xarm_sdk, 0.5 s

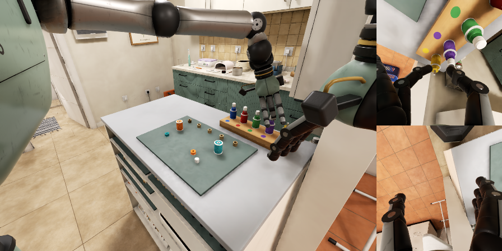R 446 -191 244, 0 0 -100, 0 100 0, 126, tips 0 -75 145, 23 74 147, 0 74 147, -23 74 147. L 741 129 133, 23 -26 -94, 71 71 -2, 25, tips 0 22 145, 23 -102 130, 0 -21 146, -23 -102 129. Base. Camera 211 -253 422, 36 79 -49, 90 -44 -5
right.set_servo_cartesian([446.2, -190.9, 244.1, 180.0, -0.1, 180.0])
right.set_gripper_position(850)
right.move_thumb(0.0, -75.3, 145.1)
right.move_index(23.0, 73.6, 146.7)
right.move_middle(0.0, 73.6, 146.7)
right.move_ring(-23.0, 73.6, 146.7)
left.set_servo_cartesian([740.5, 128.6, 132.5, -178.8, 20.1, 135.3])
left.set_gripper_position(170)
left.move_thumb(0.0, 22.4, 144.7)
left.move_index(23.0, -101.9, 129.9)
left.move_middle(0.0, -20.5, 146.4)
left.move_ring(-23.0, -102.5, 129.1)
base.move(0.0, 0.0, 0.0)

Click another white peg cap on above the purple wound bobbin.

right.set_servo_cartesian([446.2, -191.0, 244.4, 180.0, -0.1, 180.0])
left.set_servo_cartesian([757.0, 145.1, 124.2, -178.6, 20.2, 135.4])
left.set_gripper_position(159)
left.move_thumb(0.0, 20.6, 144.4)
left.move_index(23.0, -102.2, 129.8)
left.move_middle(0.0, -19.5, 146.4)
left.move_ring(-23.0, -102.5, 129.0)
base.move(0.1, -0.1, 0.0)
